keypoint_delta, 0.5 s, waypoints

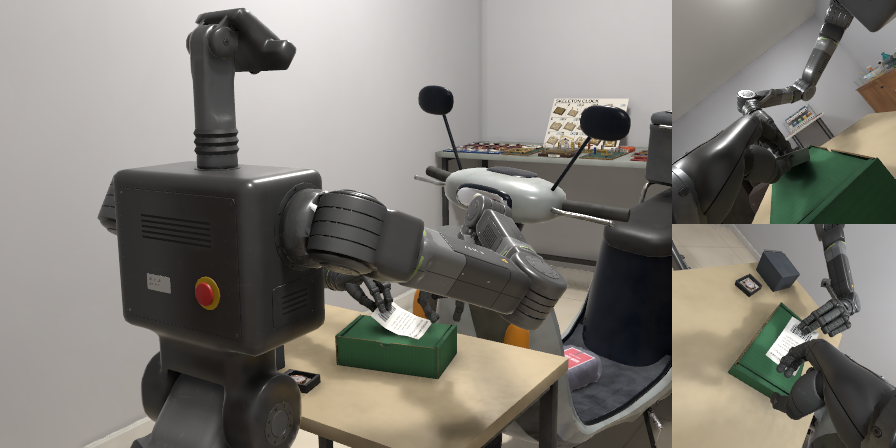R 198 520 1435, 9 100 -3, -91 10 41, 30, tips 15 24 124, 24 69 125, 6 69 125, -10 40 66, -21 39 60. L 75 521 1495, 53 62 -59, -42 79 45, 0, tips 14 -42 123, 23 -53 125, 6 -53 125, -10 -43 56, -22 -42 51. Base. Camera 1407, -1 22 98, 100 4 0

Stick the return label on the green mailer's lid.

R465525517496500502504499499t500500500i500500500m500500500r500500500l500500500 L494519503499500501499500500t500493498i499505498m499504498r500500501l500500500 B500500500
